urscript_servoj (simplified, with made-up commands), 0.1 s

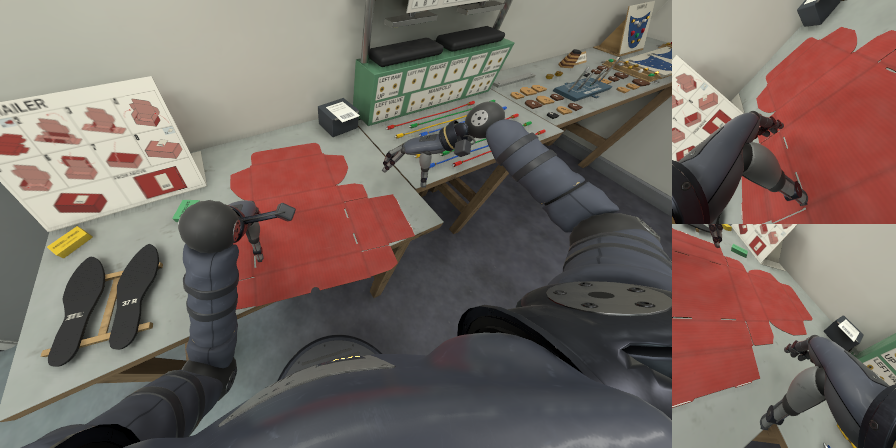R joints 33 62 -27 92 95 -69 -32, 530 -338 69, -5 15 -99, 69 72 8, 96, tips 15 -12 123, 21 106 124, 4 106 125, -13 107 122, -28 104 102. L joints 17 -1 -28 133 -11 -115 21, 432 87 78, 0 0 -100, -100 0 0, 96, tips 15 12 123, 21 -106 124, 4 -106 125, -13 -107 122, -28 -104 102. Torso joints 631. Base. Head -15 56. Camera 119 -19 530, 54 -15 -83, -26 -96 0
right: servoj([0.5843, 1.0744, -0.4631, 1.6090, 1.6499, -1.1980, -0.5561])
right: rq_move(0)
right: set_thumb([0.015, -0.012, 0.123])
right: set_index([0.021, 0.106, 0.124])
right: set_middle([0.004, 0.106, 0.125])
right: set_ring([-0.013, 0.107, 0.122])
right: set_little([-0.028, 0.104, 0.102])
left: servoj([0.2942, -0.0118, -0.4857, 2.3255, -0.1904, -2.0099, 0.3749])
left: rq_move(0)
left: set_thumb([0.015, 0.012, 0.123])
left: set_index([0.021, -0.106, 0.124])
left: set_middle([0.004, -0.106, 0.125])
left: set_ring([-0.013, -0.107, 0.122])
left: set_little([-0.028, -0.104, 0.102])
set_torso([0.631])
set_base([0.000, 0.000, 0.0000])
set_head([-0.2678, 0.9771])

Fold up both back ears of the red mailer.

right: servoj([0.6499, 0.9548, -0.4481, 1.5126, 1.7674, -1.2844, -0.7969])
set_base([0.000, 0.000, 0.0003])
